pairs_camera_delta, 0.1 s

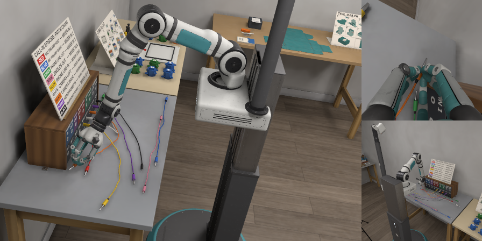R -422 164 1628, -51 86 -6, -74 -40 55, 10, tips 0 -12 146, 10 -4 145, 6 8 145, -6 15 147, -12 -7 147. Camera 1169, 13 -83 -55

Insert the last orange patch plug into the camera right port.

position x=+21 y=-34 z=+0 rotation rx=-3.0 ry=+5.4 rz=-1.1 grip=-10 thumb thumb_x=+0 thumb_y=+2 thumb_z=-1 index index_x=-2 index_y=+1 index_z=-1 middle middle_x=-1 middle_y=-2 middle_z=-1 ring ring_x=+1 ring_y=-8 ring_z=-3 little little_x=+4 little_y=+5 little_z=-2
